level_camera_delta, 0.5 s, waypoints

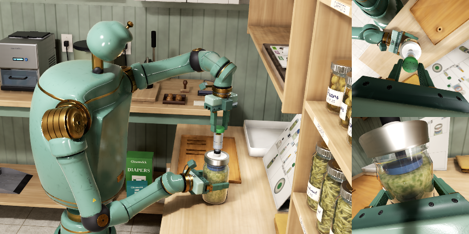R 178 822 1502, 89 10 44, 44 0 -90, 98. L 170 613 1498, -1 100 -1, 85 1 53, 39. Base. Camera 901, 1 36 93, 100 -3 0

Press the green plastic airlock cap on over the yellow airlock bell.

R500500500500500500490 L499515501500500500490 B500500500
